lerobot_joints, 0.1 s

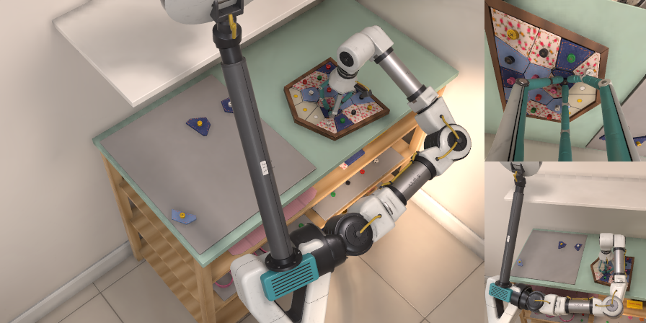R joints 152 79 -92 97 -84 107 114, 613 -432 32, 17 1 -99, 9 100 3, 11, tips 0 -12 199, 10 6 198, -11 6 199. Torso joints 14. Base. Camera -341 362 1445, 52 -26 -81, -45 -89 0
{"j1.pos": 152.2, "j2.pos": 78.6, "j3.pos": -91.7, "j4.pos": 96.8, "j5.pos": -83.6, "j6.pos": 106.9, "j7.pos": 114.2, "grip.pos": 6, "thumb_x.pos": 0.0, "thumb_y.pos": -11.8, "thumb_z.pos": 198.6, "index_x.pos": 9.8, "index_y.pos": 5.6, "index_z.pos": 198.5, "middle_x.pos": -11.0, "middle_y.pos": 6.3, "middle_z.pos": 199.0, "t1.pos": 14.3, "forward.pos": 0.0, "left.pos": 0.0, "turn_left.pos": 0.0}

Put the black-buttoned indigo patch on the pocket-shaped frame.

{"j1.pos": 152.1, "j2.pos": 78.9, "j3.pos": -91.7, "j4.pos": 96.9, "j5.pos": -83.8, "j6.pos": 106.7, "j7.pos": 113.9, "grip.pos": 0, "thumb_x.pos": 0.0, "thumb_y.pos": -8.4, "thumb_z.pos": 197.5, "index_x.pos": 4.7, "index_y.pos": 2.1, "index_z.pos": 196.6, "middle_x.pos": -5.7, "middle_y.pos": 3.3, "middle_z.pos": 197.0, "t1.pos": 14.3, "forward.pos": 0.1, "left.pos": -0.1, "turn_left.pos": 0.0}
